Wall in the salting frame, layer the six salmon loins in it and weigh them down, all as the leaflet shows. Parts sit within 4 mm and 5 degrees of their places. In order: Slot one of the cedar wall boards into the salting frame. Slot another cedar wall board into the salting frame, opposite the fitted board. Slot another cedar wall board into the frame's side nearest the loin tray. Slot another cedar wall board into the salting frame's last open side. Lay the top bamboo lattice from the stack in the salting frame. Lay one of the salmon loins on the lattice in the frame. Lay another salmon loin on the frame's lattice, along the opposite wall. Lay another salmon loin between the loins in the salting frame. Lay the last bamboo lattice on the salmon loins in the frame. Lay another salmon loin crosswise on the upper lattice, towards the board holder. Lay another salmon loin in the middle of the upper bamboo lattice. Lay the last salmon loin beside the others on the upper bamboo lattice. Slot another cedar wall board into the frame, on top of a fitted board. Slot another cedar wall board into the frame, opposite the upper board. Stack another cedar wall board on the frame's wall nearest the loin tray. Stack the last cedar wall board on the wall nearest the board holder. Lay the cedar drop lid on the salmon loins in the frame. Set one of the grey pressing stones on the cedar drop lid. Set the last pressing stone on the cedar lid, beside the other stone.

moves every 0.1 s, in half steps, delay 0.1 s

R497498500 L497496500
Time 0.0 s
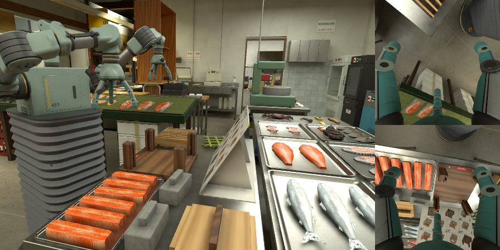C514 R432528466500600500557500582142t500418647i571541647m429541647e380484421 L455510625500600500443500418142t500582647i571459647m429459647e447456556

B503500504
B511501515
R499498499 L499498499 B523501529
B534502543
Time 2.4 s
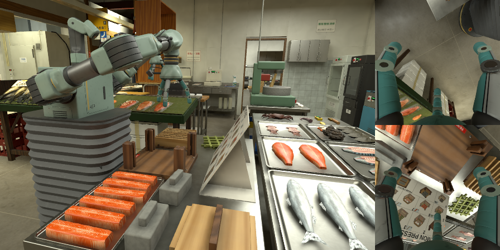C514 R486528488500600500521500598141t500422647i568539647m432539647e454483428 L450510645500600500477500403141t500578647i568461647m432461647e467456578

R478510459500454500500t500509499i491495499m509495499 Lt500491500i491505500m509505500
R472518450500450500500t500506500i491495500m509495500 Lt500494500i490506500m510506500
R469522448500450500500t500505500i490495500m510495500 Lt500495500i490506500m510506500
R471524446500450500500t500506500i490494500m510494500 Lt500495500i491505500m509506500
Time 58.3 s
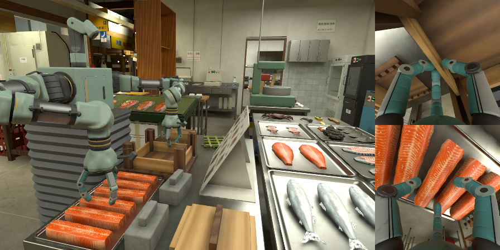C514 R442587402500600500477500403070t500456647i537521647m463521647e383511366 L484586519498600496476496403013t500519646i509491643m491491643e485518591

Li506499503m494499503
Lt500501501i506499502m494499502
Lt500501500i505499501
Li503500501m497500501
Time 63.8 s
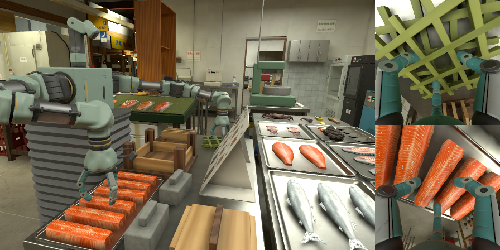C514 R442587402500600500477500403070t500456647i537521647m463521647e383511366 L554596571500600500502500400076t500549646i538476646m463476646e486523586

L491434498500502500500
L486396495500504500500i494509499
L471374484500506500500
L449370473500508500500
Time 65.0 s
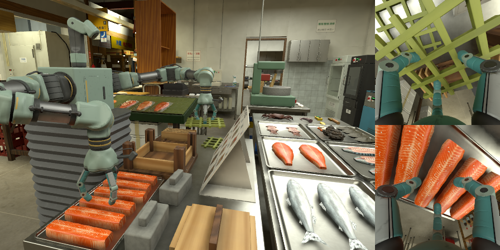C514 R442587402500600500477500403070t500456647i537521647m463521647e383511366 L526562552501600500491500400076t500550647i538477646m462478646e478501605

L399478397499506501500
L402478394499508501500i496510499m504508499
L406478392499508501500
L407478391500508500500
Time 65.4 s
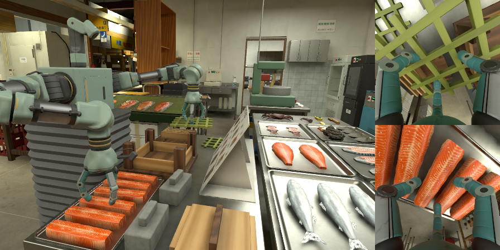C514 R442587402500600500477500403070t500456647i537521647m463521647e383511366 L509559535501600500487500401076t500550647i538477646m462478646e480500600

L410480388500508500500
L411484386500508500500
L413490385499508501500
L411498386499508501500
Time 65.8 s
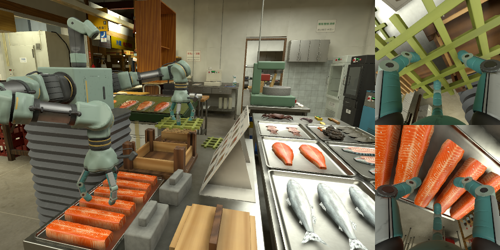C514 R442587402500600500477500403070t500456647i537521647m463521647e383511366 L494556516501600501483501402076t500551647i538478647m462478646e485498586

L419514396499508501500
L431534412499508501500
L451562439499506501500
L473586467
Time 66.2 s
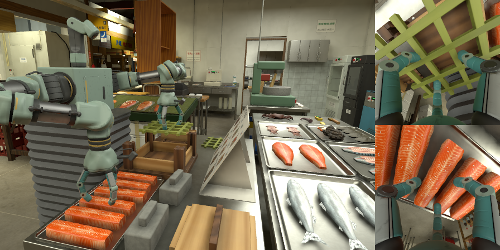C514 R442587402500600500477500403070t500456647i537521647m463521647e383511366 L480558498500600501478501402076t500551647i538478647m462478646e488499568

L488594489
L496586502
L497562503m503509499
hold
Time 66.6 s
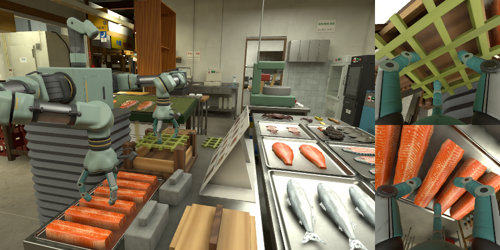C514 R442587402500600500477500403070t500456647i537521647m463521647e384511366 L477572494500600500477500403076t500551647i538478647m462478646e489509563

hold
L499500501
hold
hold
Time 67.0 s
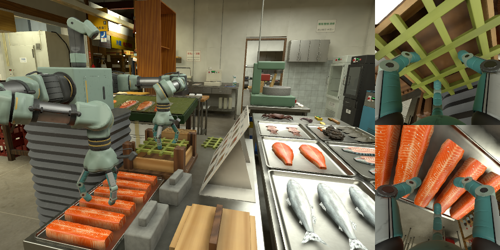C514 R442587402500600500477500403070t500456647i537521647m463521647e383511366 L477577494500600500477500403076t500551647i538478647m462478646e490512563

hold
hold
L499496504
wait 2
L500496503
hold
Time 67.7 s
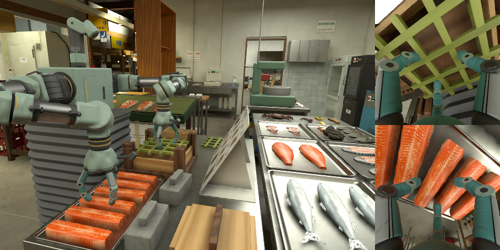C514 R442587402500600500477500403070t500456647i537521647m463521647e384511366 L477577494500600500477500403076t500551647i538478647m462478646e490512563

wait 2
L499508504499502499500
L499520507
L498532509
L497540506
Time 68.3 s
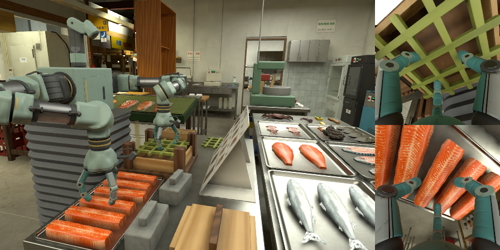C514 R442587402500600500477500403070t500456647i537521647m463521647e384511366 L477579494500600500476500403076t500551647i538478647m462478646e490513563

L499552504e499548499
L499564501e499556501
L499562501e497552497
L499550501t500490499i496506499m503505500e497538497
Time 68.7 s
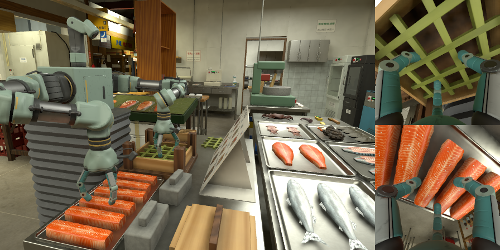C514 R442587402500600500477500403070t500456647i537521647m463521647e384511366 L478588495500600500476500403076t500551647i538478647m462478646e490519564

L497524503t500497500i499502500m501502500e499518499
L499506504t500501500i501500500m499500500
L499496504t500502500i502499500m498499500
Lt500503500i503499500m497498500
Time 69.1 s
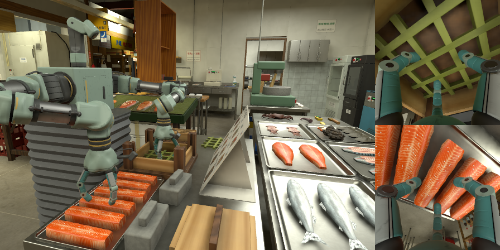C514 R442588402500600500477500403070t500456647i537521647m463521647e384511366 L478593495500600500476500403079t500553647i539477647m462477647e489524564

Lt500504500i504498500m496498500
Lt500505500i508496500m492496500
Lt500502500
Lt500498500
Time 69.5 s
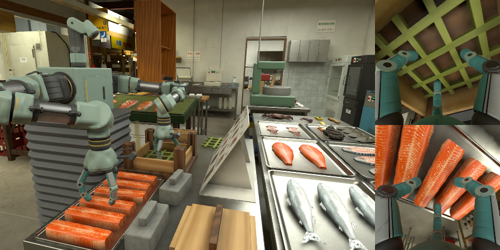C514 R442587402500600500477500403070t500456647i537521647m463521647e383511366 L478592495500600500476500403090t500557647i544474647m456474647e489523564

R499502501504500498500
R500512503515500495500 Lt500498500
R499524501520502493500
R499534501515502495500
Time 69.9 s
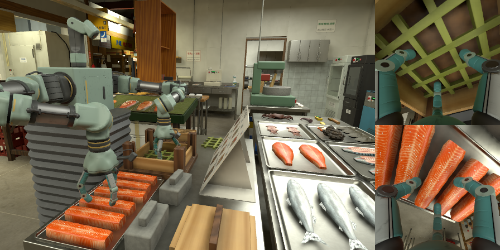C514 R442589402501600505477505403070t500456647i537521647m463521647e383511366 L478592495500600500476500403093t500555647i547472647m453473647e489523564

R499540501
R500540503
R500532503
R497518503
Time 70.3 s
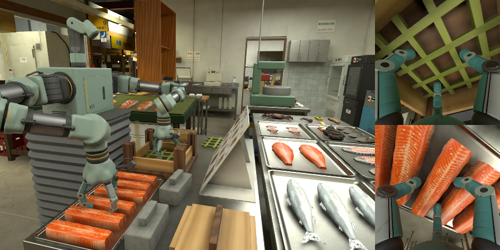C514 R442595402503599510476510403070t500456647i537521647m463521647e381514366 L478592495500600500476500403093t500555647i547472647m453473647e489523564

hold
hold
Rt500508500i492496500m507496500
Rt500512500i489494500m510494500
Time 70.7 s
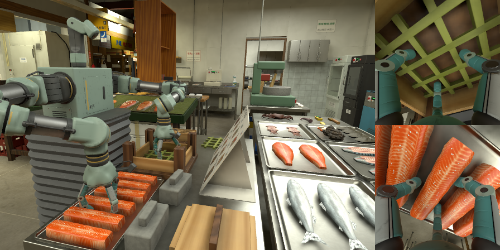C514 R442597402503600510476510403070t500457647i537521647m463521647e381515366 L478592495500600500476500403093t500555647i547472647m453473647e489523564

R500500503t500512500i489494500m510494500
Rt500501499i499499499m501499499
Rt500504498i496497498m504497498
Rt500505497i495495497m505496497
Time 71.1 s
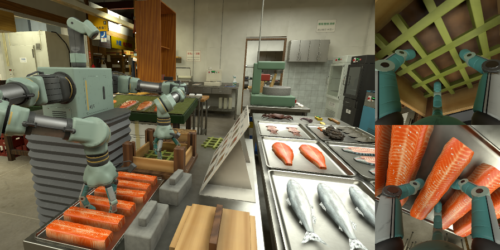C514 R442597402503600510476510403057t500462647i530519647m469519647e381515366 L478592495500600500476500403093t500555647i547472647m453473647e489523564

hold
R497498503t500508499i493495499m507495499
Ri494495499
hold
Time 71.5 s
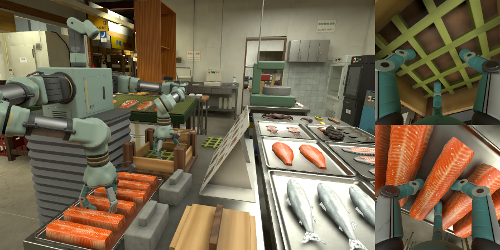C514 R442597402503599510476510403053t500463646i528518646m472518645e382515366 L478592495500600500476500403093t500555647i547472647m453473647e489523564

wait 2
R497476503 L499478501
R499454504 L497454506
R503428511500510500500 L502424524499502499500
R508418521500520500500e509472502 L508412548
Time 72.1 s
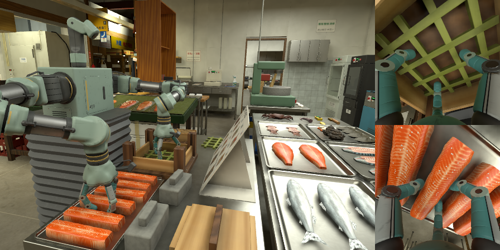C514 R442595402503599510476510403051t500463647i526518646m474518646e381514366 L478590495500600500476500403093t500555647i547472647m453473647e489522564

R519420542499532501500e531468504 L515420581500504500500
R530432562499540501500e557468509 L520440608t500501500
R540446580497546503500 L527466628
R547452591497550503500 L532480634501502501500
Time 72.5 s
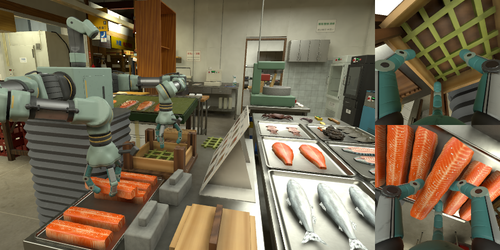C514 R445583407504600509462510408051t500463647i526518646m474518646e384510366 L480577505501600499474499403093t500555647i547472647m453473647e489512576

R553458600499550501500 L541490633
R551462604499550501500 L554494628500502500500
R553466605500548500500 L569496617500502500500
R554466607500548500500 L584496609500504500500i501500500m499499500
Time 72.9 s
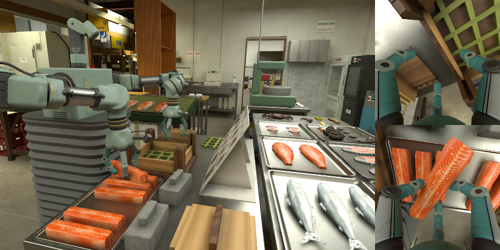C514 R453576423505600506437508422051t500463647i526518646m474518646e401506370 L487575527500600499473499404094t500556647i547472647m453473647e482510597

R554468607500550500500 L596496599
R554468607499550499500 L605496590
R554468607499550499500 L610496581501502499500
R554466607500548497500 L614496574501502499500
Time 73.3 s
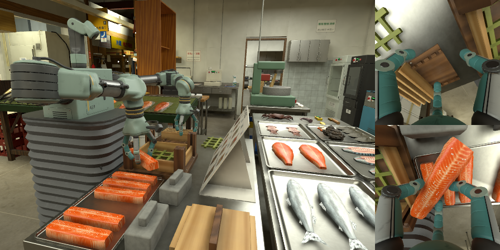C514 R463571440506600504418507443050t500463647i525518646m475518646e420503380 L502575544500600499472499404095t500556647i548472647m452472647e476508610

R554466607501548499500 L619496568
R553466605503548497500 L622496562501502499500t500501500i501499500m499500500
R553468605501550499500 L623500558
R551468604500550497500 L623506558501504499500
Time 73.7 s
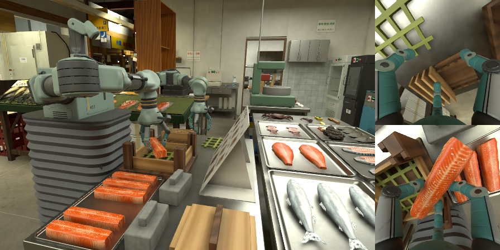C514 R472566458508600502406508467049t500463647i525518646m475518646e437501393 L522575556500600499471499404095t500556647i548472647m452472647e476507609

R553470602500550497500 L621518557
R550474600501548496500 L616530554501504499500
R547480591501546496500 L600548548
R540486580503542497500i499495499m501495499 L584560539
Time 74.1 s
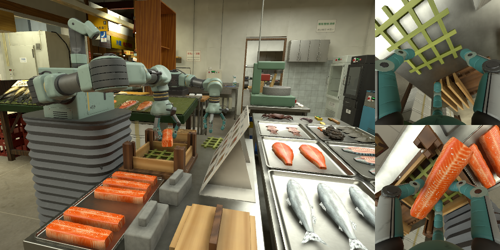C514 R482562475509600499400509496049t500463647i525518646m475518646e450499410 L543577566499600499469499405096t500557647i549472647m451472647e481509600

R531502564503538497500 L559566527501502499500
R520522543503532497500 L535564513
R510552525501522496500 L513548504
R505578510
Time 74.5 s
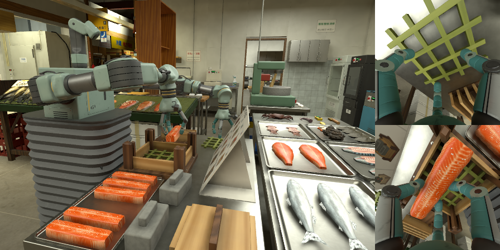C514 R488562487510599498402510518049t500463647i525517646m475517646e456500422 L555588571499600500468499405096t500557647i549472647m451472647e487518585

R497588503 L496508499
R497582500500500500500
R497556500
R499530499
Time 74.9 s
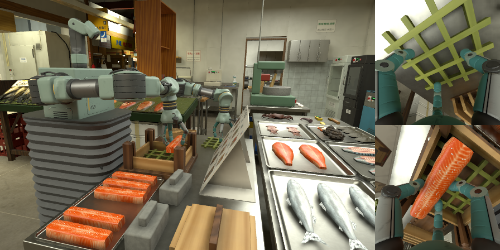C514 R489575488511599498403511523049t500463647i525517646m475517646e458509424 L556592571499600500468500405096t500557647i549472647m451472647e487520583

hold
hold
hold
hold
hold
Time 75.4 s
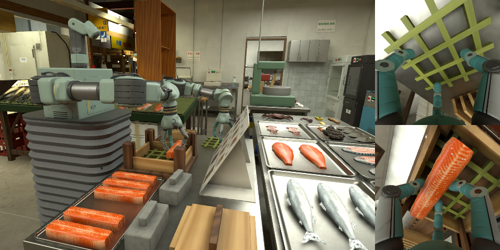C514 R489580488511599498403511523049t500463647i525517646m475517646e458512424 L556592571500600500468500405096t500557647i549472647m451472647e487521583

hold
R496496496 L491494495
hold
L490494496
hold
L493496499
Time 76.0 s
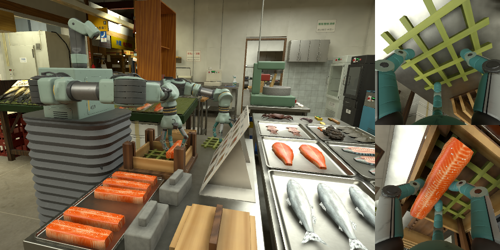C514 R489580488511599498403511523049t500463647i525517646m475517646e458512424 L556592571500600500468500405096t500557647i549472647m451472647e487520584

hold
hold
R497508500
R497522500
R497538500
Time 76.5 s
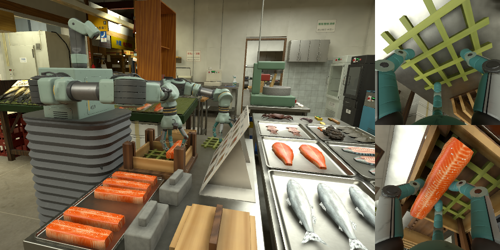C514 R489580488511599498403511523049t500463647i525517646m475517646e458512424 L556592571500600500468500405096t500557647i549472647m451472647e487520584

R496546499
R496542499
R496534499t500506498i499496499m500496499
Rt500502500i500499500m500499500
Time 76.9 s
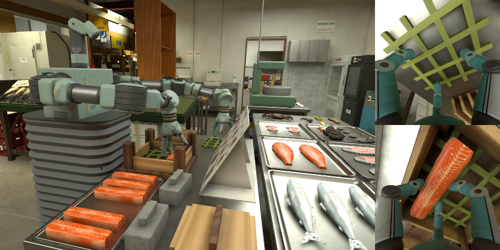C514 R489588488510599498403511523049t500463647i525517646m475517646e458517424 L556592571500600500468500405096t500557647i549472647m451472647e487520584

R499506499t500499500i501500500m499500500
Rt500498500i502501500m498501500
Rt500498499i503502500m497502500
Rt500499500
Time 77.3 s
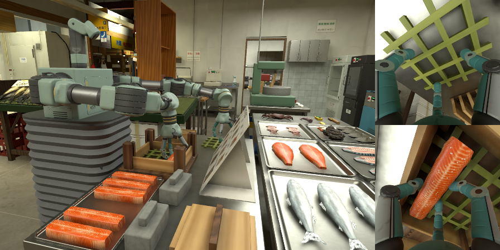C514 R489589488511599498403511523053t500460647i526518645m474518645e458519424 L556592571500600500468500405096t500557647i549472647m451472647e487520584

Rt500497500i505502500m495502500
R497494497i506502501m494502501
R496490499t500499500i506501501m494501501
hold
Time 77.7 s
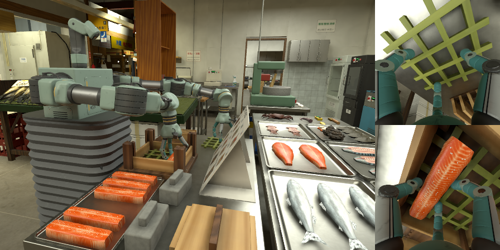C514 R489589488511599498403511523062t500458647i531520646m469521646e458519424 L556592571500600500468500405096t500557647i549472647m451472647e487520584

hold
R499496499t500501500m498500500
Ri501500500
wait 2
R497474500
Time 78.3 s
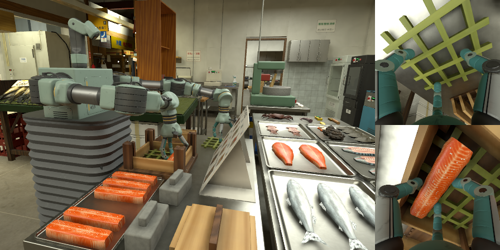C514 R489589488511599498403511523065t500459647i534520646m465521646e458518424 L556592571500600500468500405096t500557647i549472647m451472647e487520584

R496448499
R494418495500492500500
R491406486499484501500i501500500
R480412466497470503500
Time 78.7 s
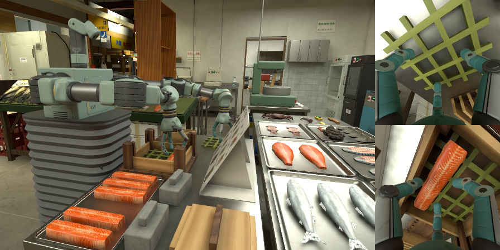C514 R489580488511599498403511521065t500459647i535520646m465521646e458514424 L556592571500600500468500405096t500557647i549472647m451472647e487520584

R470428440496460504500
R455452413496454504500
R447472395496450504500t500499500m499500500
R441490381496450504500
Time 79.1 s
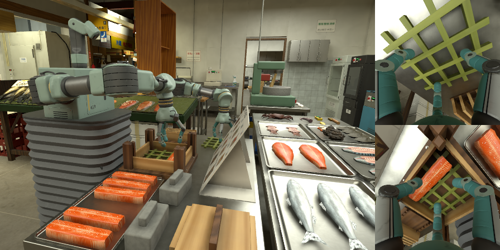C514 R484569478509600498400509499066t500459647i535520646m465520646e454504416 L556592571500600500468500405096t500557647i549472647m451472647e487520584

R436500374496450504500
R435508370496452504500
R433510369497452506500i501501500m499501500
R433512369497452506500
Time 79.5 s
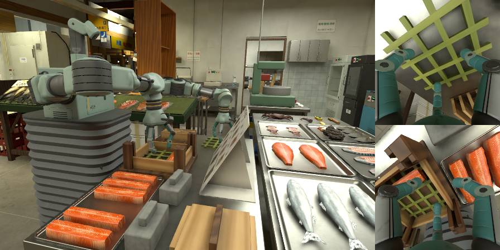C514 R474569457508600498405507471067t500458647i535520646m464520646e441501398 L556592571500600500468500405096t500557647i549472647m451472647e487520584

R433512369499452504500
R433512369497452503500
R433514369497450503500t500499500i501500500
R433514369496450504500e374502433
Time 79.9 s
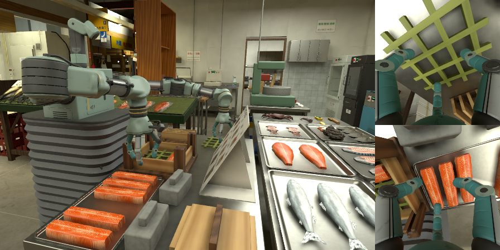C514 R463572435506600499416504446068t500458647i536521646m463521646e422501381 L556591571500600500468500405096t500557647i549472647m451472647e487520584

R433514369497450506500
R435514370499452504500
R435514370499452504500t500499500i501501500m499501500
R436520374497450503500
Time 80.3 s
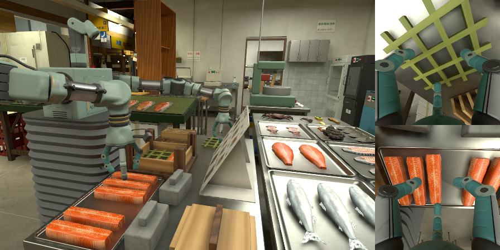C514 R452575413504600500434502424069t500457647i537521646m463521646e399502370 L556591571500600500468500405096t500557647i549472647m451472647e487520584

R438524378497450503500
R444536389497448503500
R450546403499450504500
R464552429499456504500
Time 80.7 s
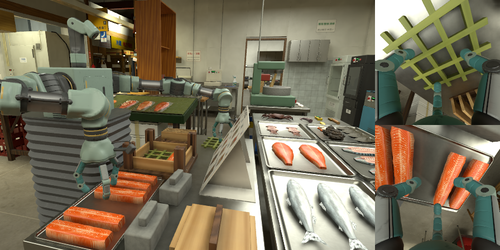C514 R442580393502600500458501409071t500457647i537522646m463522646e379508366 L555591571500600500468500405096t500557647i549472647m451472647e487520584

R475550456499466501500
R488534481499480501500
hold
hold
